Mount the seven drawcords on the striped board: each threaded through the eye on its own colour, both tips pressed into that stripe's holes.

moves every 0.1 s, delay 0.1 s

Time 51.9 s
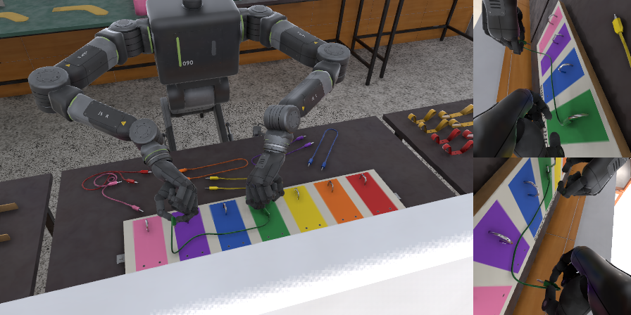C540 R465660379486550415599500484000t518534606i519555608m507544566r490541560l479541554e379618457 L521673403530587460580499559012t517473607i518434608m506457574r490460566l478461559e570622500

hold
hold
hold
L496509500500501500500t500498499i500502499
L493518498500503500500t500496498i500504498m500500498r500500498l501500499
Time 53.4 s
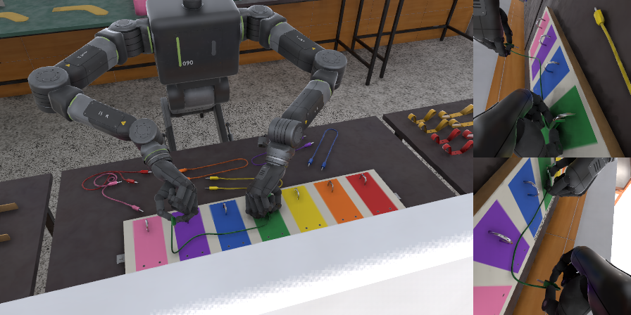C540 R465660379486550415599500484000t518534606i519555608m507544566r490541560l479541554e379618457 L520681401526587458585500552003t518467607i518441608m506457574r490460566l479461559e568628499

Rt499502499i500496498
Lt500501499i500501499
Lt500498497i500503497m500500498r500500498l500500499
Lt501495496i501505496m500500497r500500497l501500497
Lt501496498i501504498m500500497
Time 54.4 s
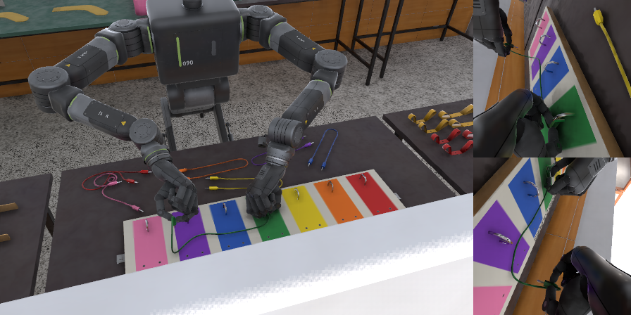C540 R465660379486550415599500484000t518534607i519555608m507544566r490541560l479541554e379618457 L520681402526587458585500552000t518465606i519444608m506457568r490460561l479460554e568628499

Lt500497499i500503499
hold
hold
hold
L500497501
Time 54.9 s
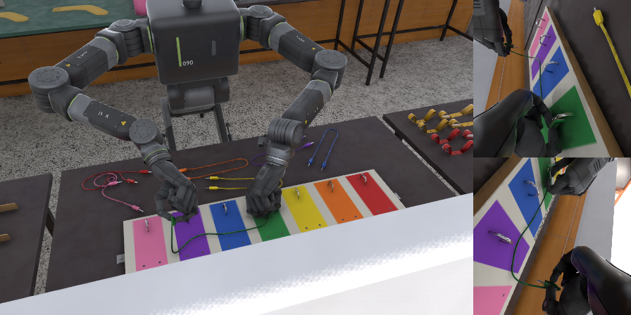C540 R465660379486550415599500484000t518534607i519555608m507544566r490541560l479541554e379618457 L520681402526587458585500552000t517465606i519444608m506456567r490459560l479459554e568628499

L500496500
L500495500
R503499502 L500495500
R508499503 L500493501
R513499505 L501491501499502500500
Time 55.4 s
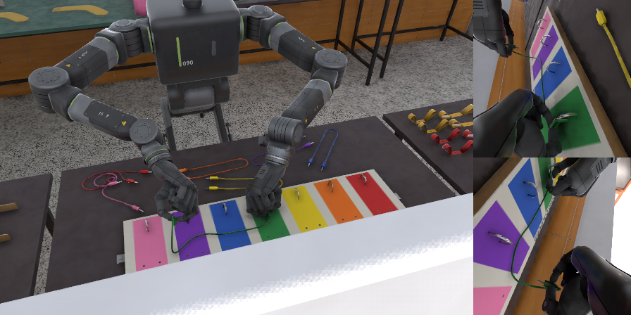C540 R466660379486550415599500484000t518534607i519555608m507544566r490541560l479541554e380618457 L520680401526587458585500552000t517465606i519444608m506456567r490459560l479459554e568627499

R515499505 L503489502499507500500
R515499505 L505490503500512500500
R515499505 L507491503501516500500e503500502
R515499505 L508493503500518500500e501503501
R514499505 L508493503500520500500t501497499
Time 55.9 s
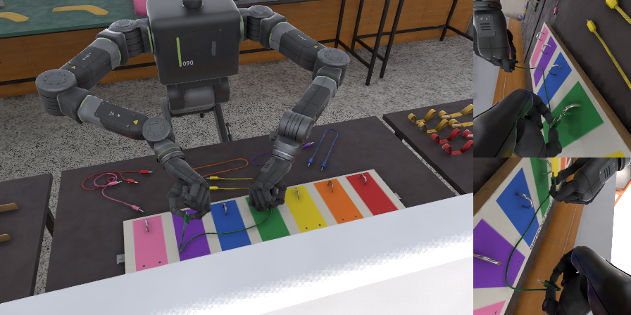C540 R473660381486550415599500484000t517534607i519555608m507544566r490541560l479541554e385620455 L522676402519587454593500537000t517465606i519444608m506456567r490459560l479459554e570626500

R514498505 L507493504500520500500i501504498m500500499r500499499
R514500505 L506494505500520500500t501496498r500499498l500500499
R512499504 L506495506500520500500t501495498i501505498m500500498l500499498
L506496507500520500500t500497499i500503499r499499498
L505497508500520500500i500502499r499500499
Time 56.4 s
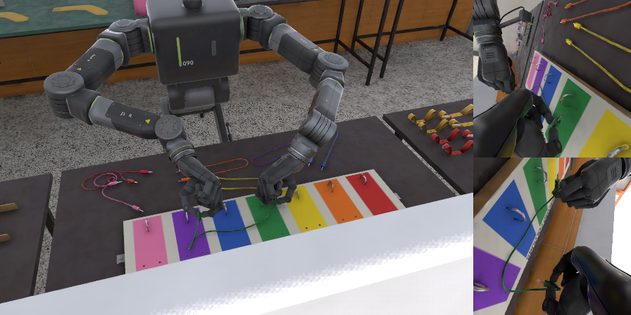C540 R480660383486550415599500484000t517534607i519555608m507544566r490541560l479541554e390620454 L525673404500587450600500499000t518465606i519444608m506456565r490458558l478459552e568630499

L504498509500520500500m500500501r500500501l500501501
L503499510500520500500
R500499501 L503499511500520500500m500500502
L503499511500520500500
L503499511500520499500
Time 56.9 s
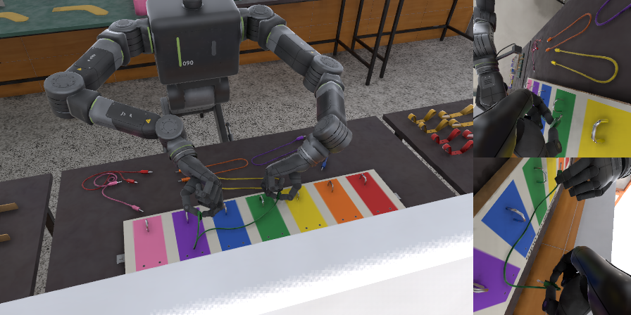C540 R480660383486550415599500484000t517534607i519555608m507544566r490541560l479541554e390620454 L526673409482586453594500465000t518465606i519444608m506456566r490458559l478460553e563630496

L503501511500519499500
L503502511500518500500
L503507510500514500500l501500501
L503513508500508500500
L502514507501504499500
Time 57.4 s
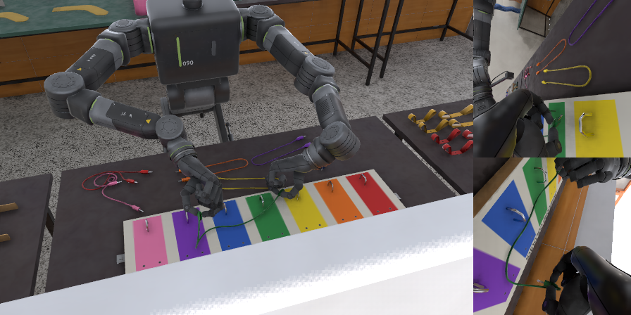C540 R480660383486550415599500484000t517534607i519555608m507544566r490541560l479541554e390620454 L527675413471586459581500442000t518465606i519444608m506456567r490458559l479460553e557629492

L501508504
hold
hold
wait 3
R499499501
hold
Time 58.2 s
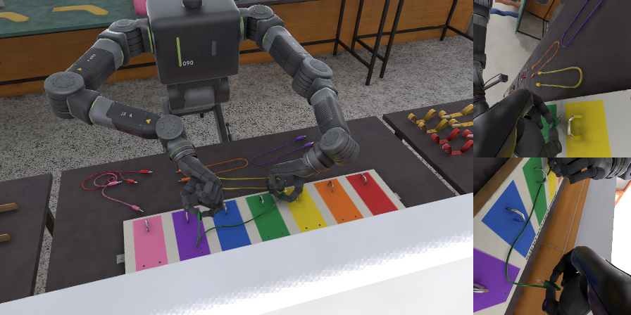C540 R480660383486550415599500484000t517534607i519555608m507544566r490541560l479541554e390620454 L527678414470587460580500440000t518465606i519444608m506456567r490458559l479460554e555630491

hold
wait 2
L501502505
L502505507499499500500e511503506
L502507507e510504505
L502505504t500498499e504503502
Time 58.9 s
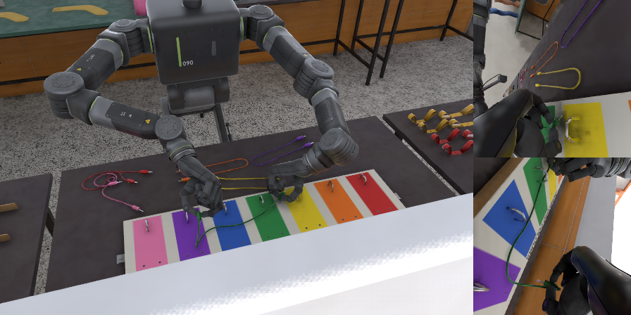C540 R479660383486550415599500484000t517534607i519555608m507544566r490541560l479541554e390620454 L527680415471587460581500441000t518465606i519444608m506456567r490458559l479460554e557631493

L500503503t500499500i500501500
Lt500501500i500499500
Lt500502500i500498500
Li500498500
Lt500503501i499497500
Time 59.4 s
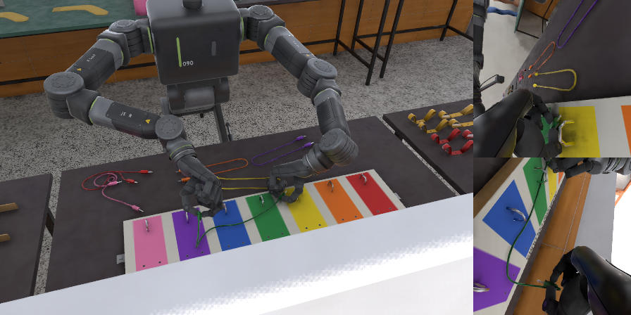C540 R479660383486550415599500484000t517534607i519555608m507544566r490541560l479541554e390621454 L528681415471586459581499441002t517466606i519443608m506456567r490458559l479460554e559632494

Lt501506501i499492501m500500501r500500501l500500501
Lt500506501i498491500m500500502r500500502l500501502
Lt500506501i499492500m500500502r500500503l500501504
Lt500504500i499495500m500500505r499500503l500501504
L500498501t500504500i499496501m500501505
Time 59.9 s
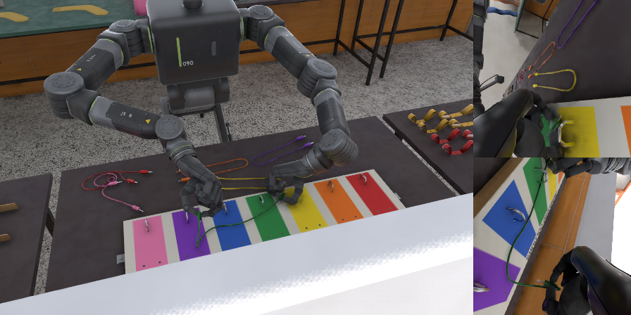C540 R479660383486550415599500484000t517534607i519555608m507544566r490541560l479541554e390621454 L528681416471587459581500441013t517473607i517434607m506456569r490458562l479461557e559632494

L500490501t500502500m500501505r500502504l500500502
L500481501t500497499i500502499m500500502r500502502
L500476501t500493498i501506498m500500497r500501499l501499498
L500478502t500492498i501507498r500500497
L500485502t500501501i500499501m500500501r500500502l501500501
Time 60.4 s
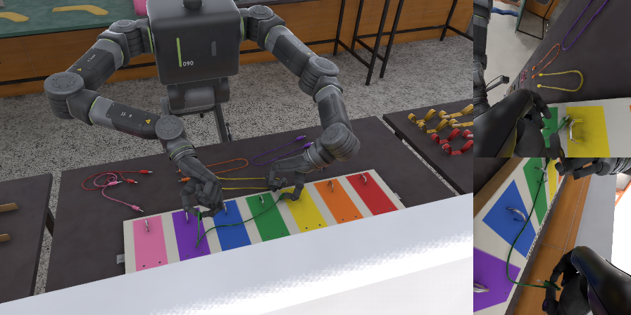C540 R479660383486550415599500484000t517534607i519555608m507544566r490541560l479541554e390621454 L528676415471586459581499441012t517472606i517434607m506456573r490460565l478461559e560630494

Lm500500502r500500502l500500502
hold
Lm500500501r500500501l500500501
hold
L499499502501497500500m500500501
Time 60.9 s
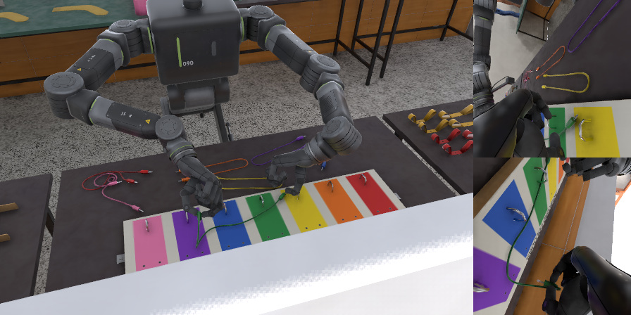C540 R479660383486550415599500484000t517534607i519555608m507544566r490541560l479541554e390621454 L528672415471586459581500441013t517473607i517433608m506457573r490460566l478460560e561628494

L499499501502492501500
L500499501502486501500
L500498501503483501500
L500498501503481501500e518501513
L500498500503480501500
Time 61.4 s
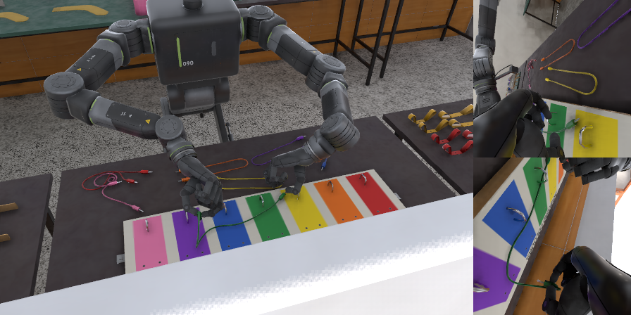C540 R479660383486550415599500484000t517534607i519555608m507544566r490541560l479541554e390621454 L528672415478588458591503458013t517473607i517433608m506457574r490460566l479461560e566630498

L500498501503479500500
L500498501504480501500
L500498501504480501500
L500498500503480501500
L499498500503480501500
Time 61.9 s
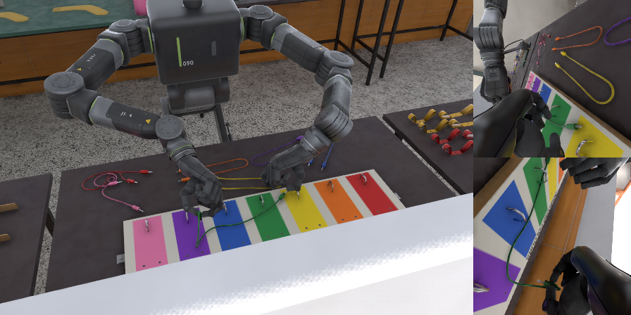C540 R479660383486550415599500484000t517534607i519555608m507544566r490541560l479541554e390621454 L529672415492591458600505493013t517473607i517433608m506457574r490460566l479461560e574630504

L499498501503480501500
R497499500 L500498501504480500500e508491506
R493500499 L500498501504480500500
R490501498 L500498500503480501500
R489502498 L499498500503480501500
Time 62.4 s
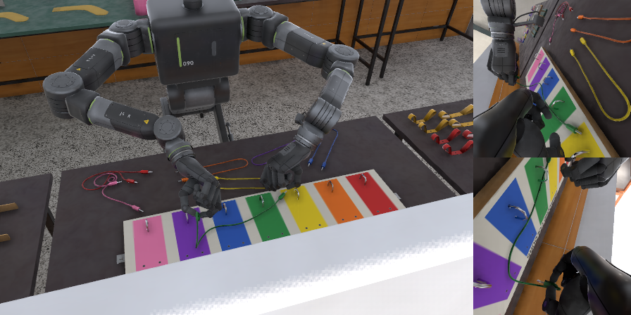C540 R478660382486550415599500484000t517534607i519555608m507544566r490541560l479541554e389621454 L529672415506593464596505528013t517473607i517433608m506457574r490460566l479461560e578627508

R489502499 L500498500503480500500
R489502499e493498502 L499498501503480500500
R489502498 L500499501502479500500
R489501498 L500498501502479499500e498486497
R490502499 L500498500502479499500
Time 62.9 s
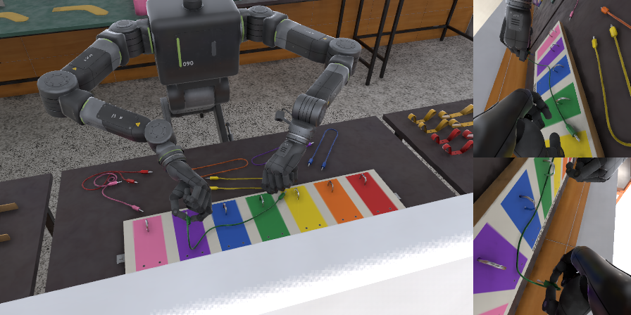C540 R473662381486550414599500484000t517534607i519555608m507544566r490541560l479541554e385620455 L530672415517595472580503560013t517473607i517433608m506457574r490460566l479461560e580622509

R489502499 L499498500502480499500
R489503498 L499500501502480499500
R489502498 L500499501502479499500
R490501498 L500499501502479498500
R489501499 L499499501502479498500
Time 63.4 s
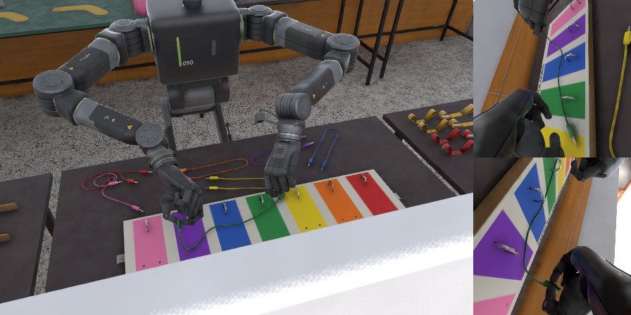C540 R467664379486550415599500484000t517534607i519555608m507544566r490541560l479541554e382621457 L530672415526595484554499584013t517473607i517433608m506457574r490460566l479461560e578618507

R489502499 L499499501501480498500e488494488
R489502499 L500499501501480497500
R492501499 L500499501501480497500
L500499501501479497500
L500499501501479497500
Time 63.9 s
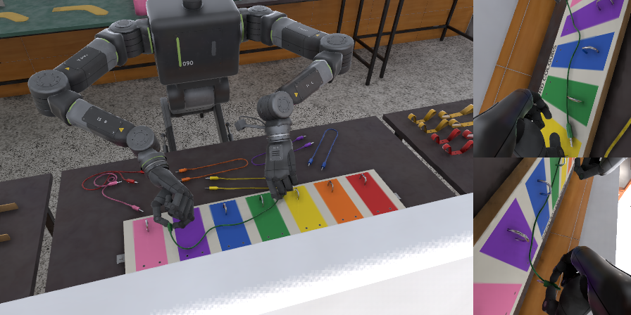C540 R462665378486550415599500484000t517534607i519555608m507544566r490541560l479541554e378621458 L530672416534594497522496597013t517473607i517433608m506457574r490460566l479461560e572616501

R500499501 L500499501501480496500
L500500501501480496500
L500500501501480496500
L500500502501480495500
L500500502501480495500e475498486
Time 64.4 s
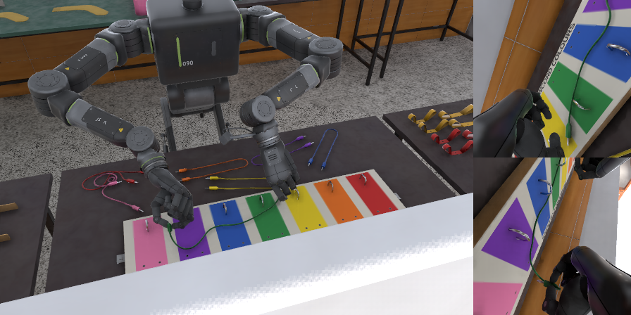C540 R462665378486550415599500484000t517534607i519555608m507544566r490541560l479541554e378622458 L531672416538592511486493599013t517473607i517433608m506457574r490460566l479461560e563616494

L500500501501480495500
L500499501501481495500
L499500502501481495500
L500500502500480495500
L500500501500480496500
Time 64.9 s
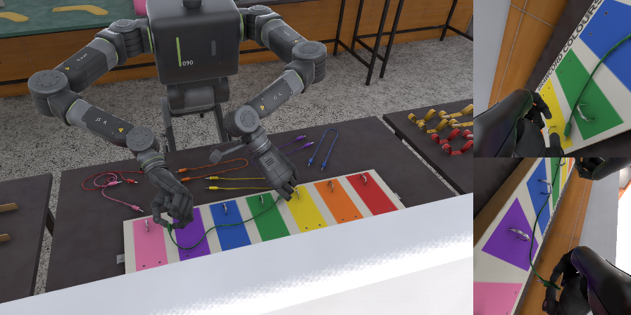C540 R462665378486550415599500484000t517534607i519555608m507544566r490541560l479541554e378621458 L530673417539588527453494588013t517473607i517433608m506457574r490460566l479461560e551616488

L501499501501480496500
L500499501501480496500
L500500501501480495500
L500500501500483495500
L501499502500487496500
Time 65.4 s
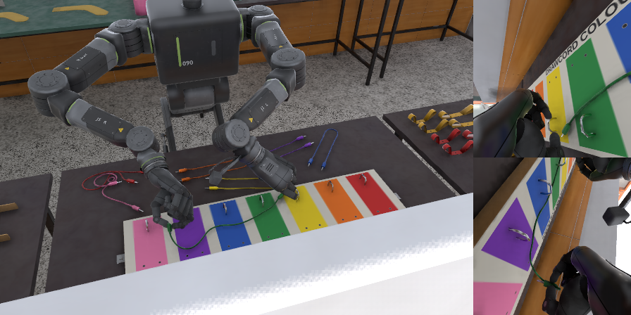C540 R462665378486550415599500484000t517534607i519555608m507544566r490541560l479541554e378621458 L530673418533585542423498564013t517473607i517433608m506457574r490460566l479461560e533619483

L501499502500491498500
hold
hold
hold
hold
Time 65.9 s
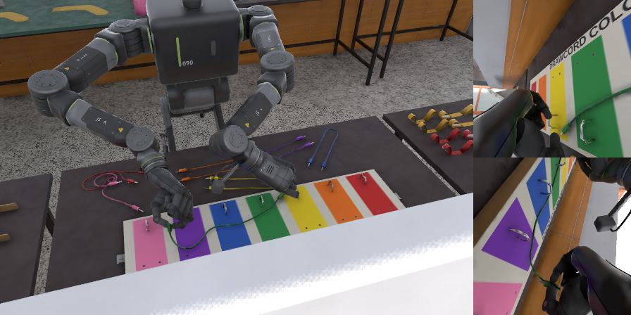C540 R462665378486550415599500484000t517534607i519555608m507544566r490541560l479541554e378621458 L530673418531584545418500558013t517473607i517433608m506457574r490460566l479461560e529620482

hold
L502499502
hold
hold
hold
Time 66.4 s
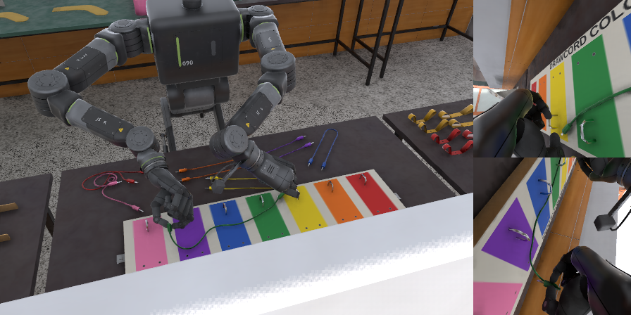C540 R462665378486550415599500484000t517534607i519555608m507544566r490541560l479541554e378621458 L530673418531584544419500558013t517473607i517433608m506457574r490460566l479461560e530620482

hold
hold
hold
hold
hold
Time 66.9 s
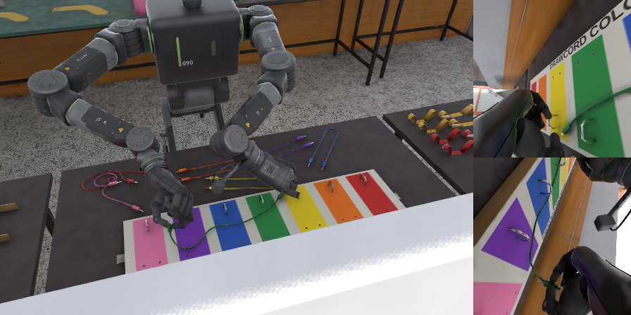C540 R462665378486550415599500484000t517534607i519555608m507544566r490541560l479541554e378621458 L530673418531584544419500558013t517473607i517433608m506457574r490460566l479461560e530620482

hold
L498508502500504500500t500497500i500503500
L496516502500507500500t500497499i500502499r500500499l500500499
L497519502500506500500t500498500i500502500r501500500l500501500
L500515501t500499499i500501499r500500499
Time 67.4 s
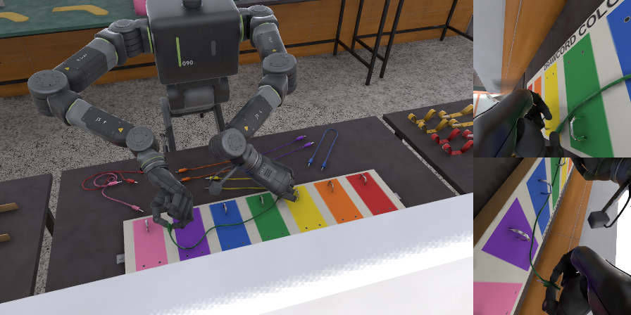C540 R462665378486550415599500484000t517534607i519555608m507544566r490541560l479541554e378621458 L529678418534584543422500563010t517471606i518435607m506457574r490460566l478461559e531622482

L501510501t501497499i501504499m500500498r500500498l501500498
Lt500501500i500501500m500500501r499500500l501500500
Lt500499500i500502500m500500499l500500499
Lt500499501i500501501m500500501r500500502l500500501
Lt500496501i500504501
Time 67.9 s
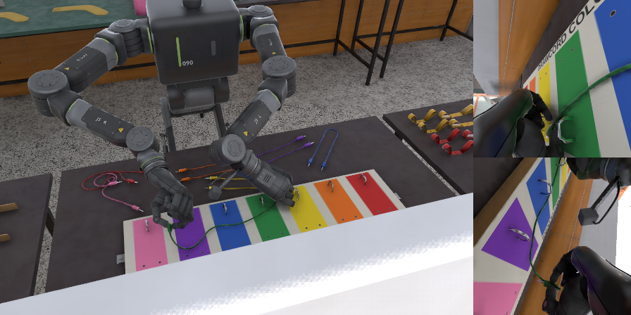C540 R462665378486550415599500484000t517534607i519555608m507544566r490541560l479541554e378621458 L529681418534584542423500564007t517469606i518437607m506457573r490460566l478461559e531624482

Lt500496500i500504500
Lt500496500i501505500
Li501505500
Lt500498500i501505500
Lt500498500i500505500
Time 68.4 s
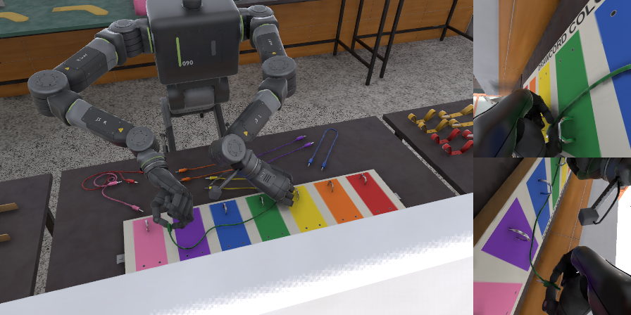C540 R462665378486550415599500484000t517534607i519555608m507544566r490541560l479541554e378621458 L529681418534584542423500564000t517465607i519443608m506457574r490460566l479461559e531624482

Lt500500499i500502499r500500499
Lt501497497i501503497m500500498r500500497l500500498
Lt501496496i501504496m500500497l501500497
Lt500498498i500502498m500500497r500500497
Li500501499m500500497r500500497l501499497
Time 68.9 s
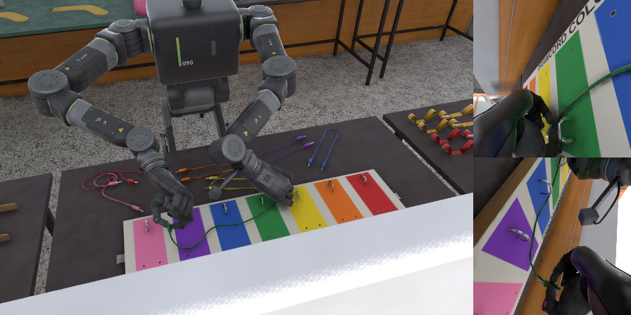C540 R462665378486550415599500484000t517534607i519555608m507544566r490541560l479541554e378621458 L529681418534584542423500564000t518466606i519444607m506457571r490460563l479461557e531624482

Lt500499499m500500497r500500497
Lm500500497r500499498
Lt500498499i500503499r500499498l500499499
hold
hold
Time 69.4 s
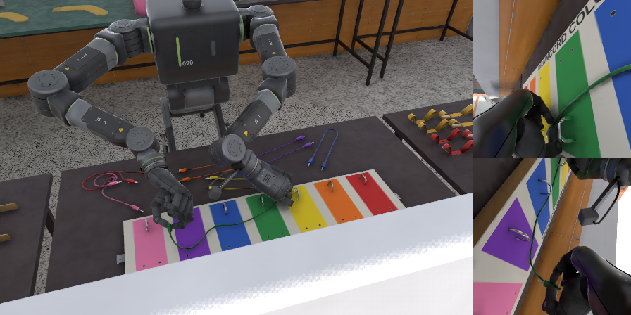C540 R462665378486550415599500484000t517534607i519555608m507544566r490541560l479541554e378621458 L529681418534584542423500564000t518465606i519444608m507457568r490459560l479459554e531624482

hold
L500498502
L500497502
L501496502
L501496502
L501493502500500499500
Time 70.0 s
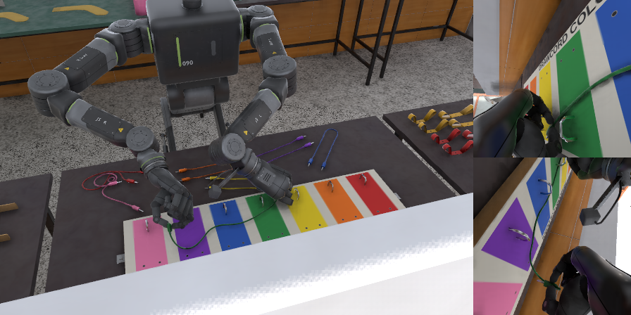C540 R462665378486550415599500484000t517534607i519555608m507544566r490541560l479541554e378621458 L529680418534584542423500563000t518466606i519444608m507457568r490459560l479459554e531624482

L500488502
L499482499499501500500
L497477496500504500500
R498497500 L494477490500508500500
R492493498 L489481483500513500500
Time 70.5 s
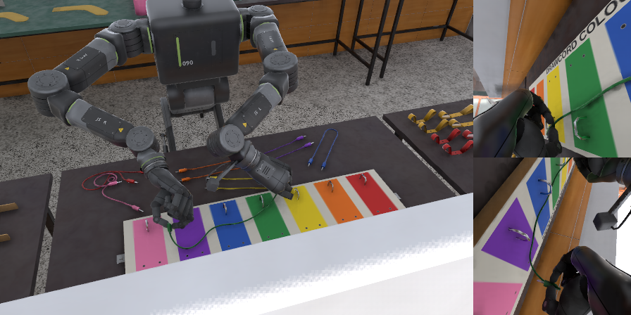C540 R462665378486550415599500484000t517534607i519555608m507544566r490541560l479541554e378621458 L529673417537584541425500566000t518466606i519444608m507457568r490459560l479459554e531621482

R487491496 L484488480500517500500
R485490496500500499500 L481493482500520500500
R485489496 L479498486500521500500t500497499m500499499r500499500
R486489496 L480500490499520500500e503507500
R486490496 L479503492499519500500t500498499r500499499
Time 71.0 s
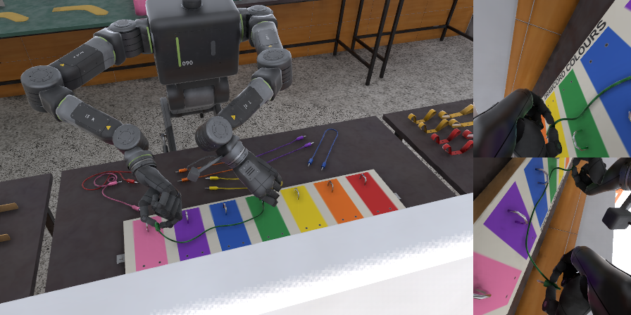C540 R456661376486550415599499484000t517534607i519555608m507544566r490541560l479541554e374619460 L520669407548583528449500586001t517466606i519444608m507456567r490459560l479459554e527618482

R486490496 L479506494500517501500
R485490496 L479510497500513501500
R485489496 L481515502500508500500
R489492497 L486514504
R494495498 L493507503
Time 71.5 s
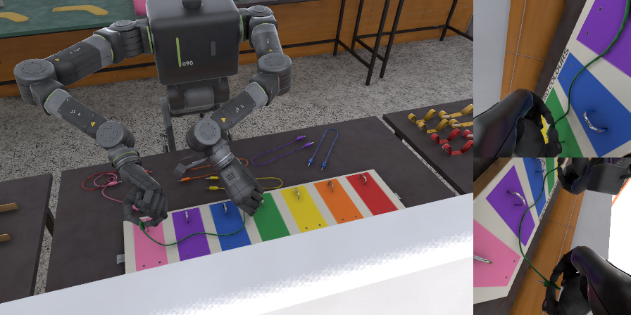C540 R448656373486550415599499484000t517534607i519555608m507544566r490541560l479541554e369615463 L509675404553583517470500595001t517466606i519444608m507456567r490458559l479459554e526622482

L499501502499500501500
hold
L501499501
hold
hold
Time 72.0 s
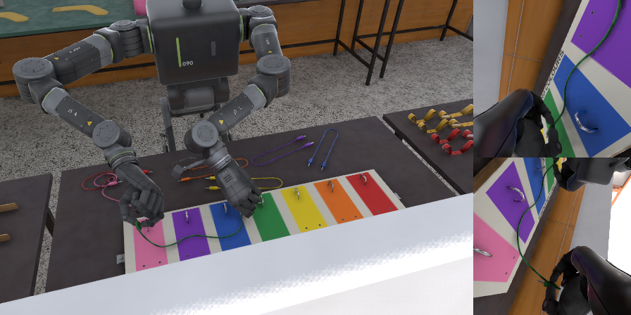C540 R447656373486550415599499484000t517534607i519555608m507544566r490541560l479541554e369614463 L509675404552584516470500595001t517466606i519444608m507456567r490458559l479459554e526623482

L499505510
L499510518501499500500
L504511520
L509506515
L514504511
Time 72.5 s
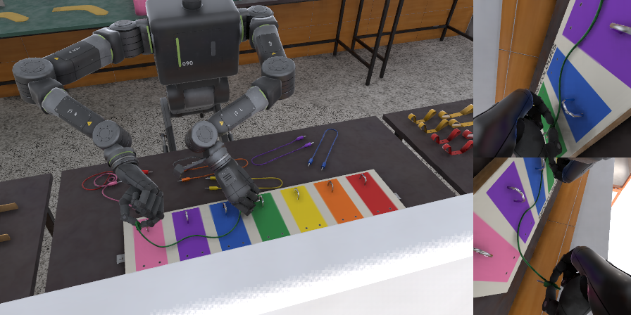C540 R447656373486550415599499484000t517534607i519555608m507544566r490541560l479541554e369614463 L510679411552584517469500595001t517466606i519444608m507456567r490458559l479459554e532625483

L516502507
L516501505
L513501504
L508502504
L504502502
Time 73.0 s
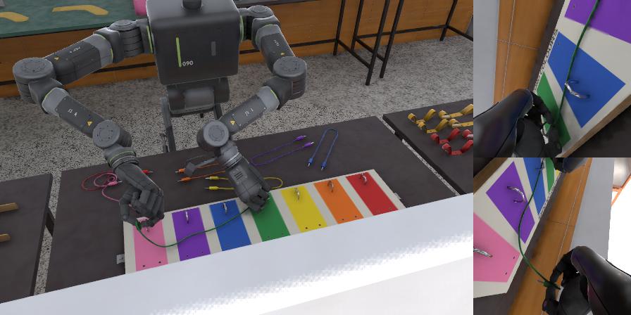C540 R447656373486550415599499484000t517534607i519555608m507544566r490541560l479541554e369614463 L516681413552584517469500595001t517466606i519444608m507456567r490458559l479459554e539626484

L501501501
hold
Lt500497499i501504499
Lt500496498i501504498m500500499l500500499
Li501505498m500500498r499500498l500500498
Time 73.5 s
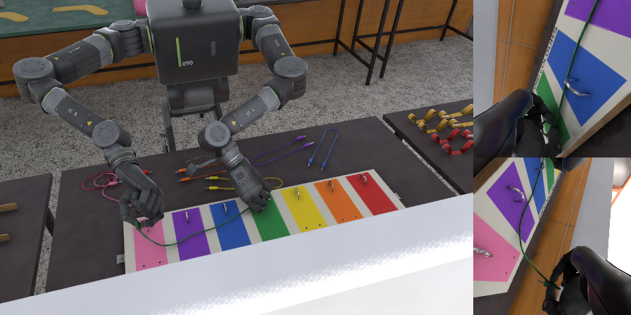C540 R447656373486550415599499484000t517534607i519555608m507544566r490541560l479541554e369614463 L516681413552584517469500595001t518466606i519444608m507456567r490458559l479459554e539626484

Lt500498499i500502499m500500499r500500499l500500499
Lt500499500i499500500m500500501r500500501l500500501
Lt500501500i500499500
Lt500502500i500498500r500500501
Lt500503500i500497500
